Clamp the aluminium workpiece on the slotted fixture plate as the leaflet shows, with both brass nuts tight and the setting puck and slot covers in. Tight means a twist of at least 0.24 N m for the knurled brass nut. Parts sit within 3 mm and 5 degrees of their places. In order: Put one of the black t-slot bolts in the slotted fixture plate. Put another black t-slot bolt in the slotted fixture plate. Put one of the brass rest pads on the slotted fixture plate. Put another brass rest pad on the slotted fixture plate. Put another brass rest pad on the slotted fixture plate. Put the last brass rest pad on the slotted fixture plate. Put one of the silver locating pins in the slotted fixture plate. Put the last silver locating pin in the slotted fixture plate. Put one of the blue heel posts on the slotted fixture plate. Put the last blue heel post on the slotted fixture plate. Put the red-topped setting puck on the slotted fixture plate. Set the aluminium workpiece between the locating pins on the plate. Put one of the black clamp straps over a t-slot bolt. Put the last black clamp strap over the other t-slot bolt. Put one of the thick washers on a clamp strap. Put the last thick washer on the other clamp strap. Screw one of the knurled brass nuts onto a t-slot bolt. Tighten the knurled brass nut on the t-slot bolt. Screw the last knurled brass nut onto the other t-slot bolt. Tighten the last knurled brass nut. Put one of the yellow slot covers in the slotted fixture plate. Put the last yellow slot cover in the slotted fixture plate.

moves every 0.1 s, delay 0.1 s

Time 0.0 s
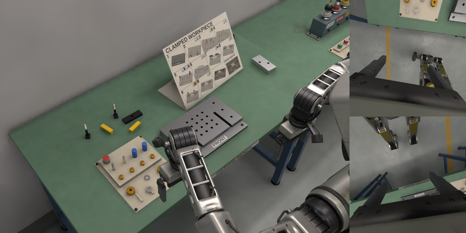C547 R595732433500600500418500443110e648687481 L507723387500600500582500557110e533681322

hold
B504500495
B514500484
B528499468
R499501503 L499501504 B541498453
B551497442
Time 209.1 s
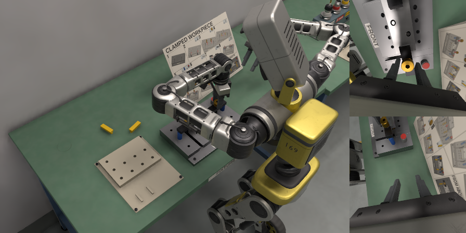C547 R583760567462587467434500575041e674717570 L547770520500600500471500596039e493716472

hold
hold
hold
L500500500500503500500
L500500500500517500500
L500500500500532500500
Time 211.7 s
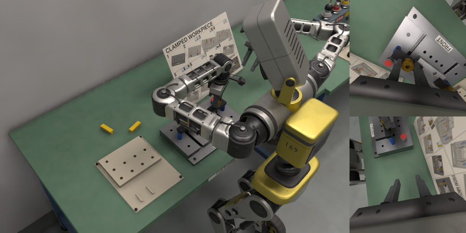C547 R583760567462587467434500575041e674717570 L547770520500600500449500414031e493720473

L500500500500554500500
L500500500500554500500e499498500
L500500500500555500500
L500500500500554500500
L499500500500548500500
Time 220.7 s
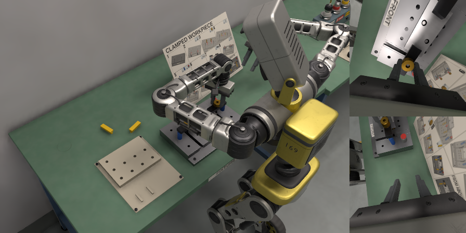C547 R583760567462587467434500575041e674717570 L547771520500600500415500553031e493721473

hold
hold
L500495500
L499487499500498500500
L491480498500489500500
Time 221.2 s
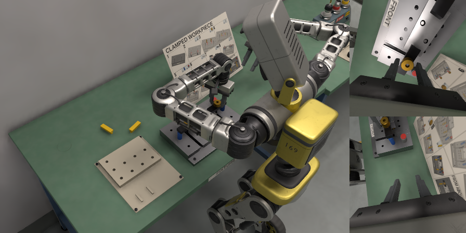C547 R583760567462587467434500575041e674717570 L546768520500600500415500553043e493719472

L477478497500475500500e490484484
L467484496500464500500
L464494495500459500500
L463502494500458500497
L463505494500457501500
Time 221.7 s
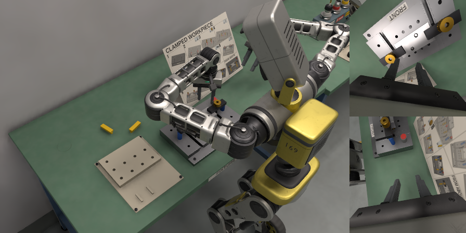C547 R583760567462587467434500575041e674717570 L532761518501600500400501499042e487715463

L463506495499457501500
L462507495500458500500
L462507494500458500500e492500476
L463507494500457500500
L463506495500457500500
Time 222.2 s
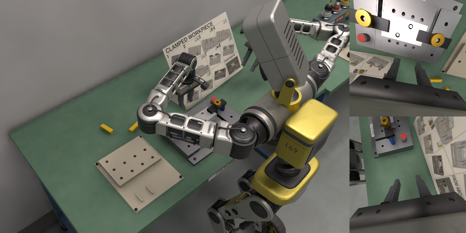C547 R583760567462587467434500575041e674718570 L511765515500600500433500426040e482717450

L463506495500458500500
L463506495500458501500
L463506495499458501500
L463506494500458500497e498500488
L462507494500457500497e498500488
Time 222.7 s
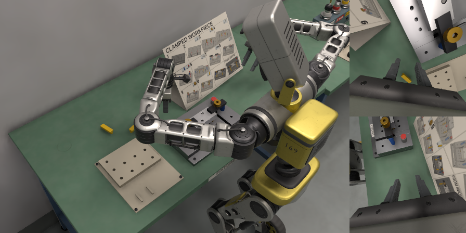C547 R583760567462587467434500575041e674718570 L490768512500600500509500400040e480719441

L462507495500457500500e499502492
L463507495500458500500e499503495
L463506495500458501500e499502496
L463505494500458501500e499501498
L463506494500458500500e500502501
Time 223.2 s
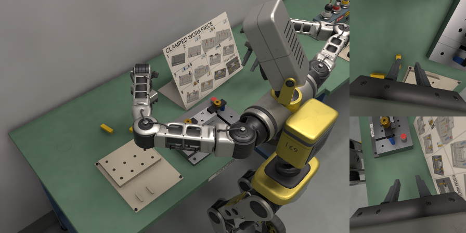C547 R583760567462587467434500575041e674717570 L467772508500600500584500445037e479720437

L463506495500457500500e500501504
L463506495500457501500
L463506495500458501500
L463507495500458500497
L462507495500458500500
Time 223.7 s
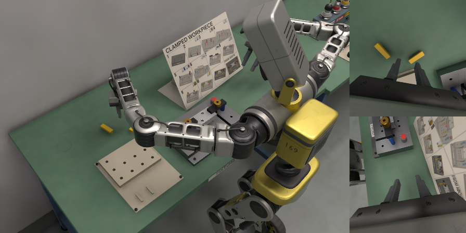C547 R583760567462587467434500575041e674717570 L449776505500600500599500516037e480721440

L463509495500458501500
L464512495500459501500
L470516496500466501500
L481521498500478501500
L490519500500489501500
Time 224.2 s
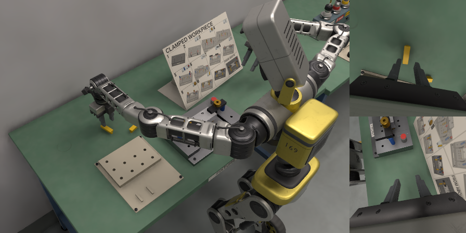C547 R583760567462587467434500575041e674717570 L430783502500600500563500577034e483724452

L496511500
hold
hold
L500500500
hold
